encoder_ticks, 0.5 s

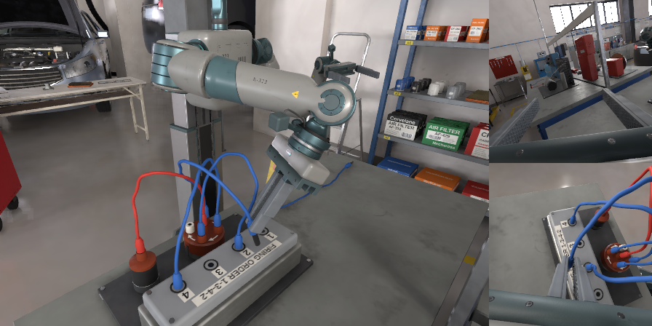R joints 99 44 -108 59 83 -107 134, 652 -567 226, -32 -38 -87, -83 55 6, 10. L joints 13 31 19 144 -119 68 -4, 553 270 379, 85 -52 -7, -52 -85 -10, 128. Torso joints 733. Base. Camera 913 -937 573, -55 71 -44, 79 62 1
3170,2551,822,2724,2995,833,3578,10,2192,2404,2270,3689,699,2818,2002,128,733,0,0,2048

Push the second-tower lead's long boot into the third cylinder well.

3176,2596,706,2846,2944,797,3707,0,2192,2404,2269,3688,700,2817,2001,128,733,0,0,2048
